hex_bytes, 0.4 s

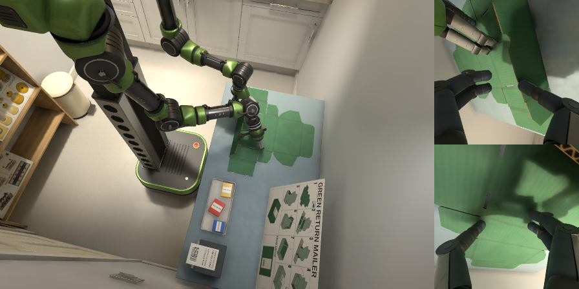R 212 1184 558, 23 97 10, -27 -3 96, 72, tips 0 -45 146, 12 44 146, -12 44 147. L 164 1132 693, 42 83 -38, -62 56 55, 39, tips 0 26 128, 12 -30 131, -12 -30 131. Base. Camera 2105, 1 91 41, 100 -1 0

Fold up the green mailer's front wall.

7FE7FA80480080080071E8008008008008008008008008007D17DC8C86D486789EA8E80083080E800800800800800800800800800
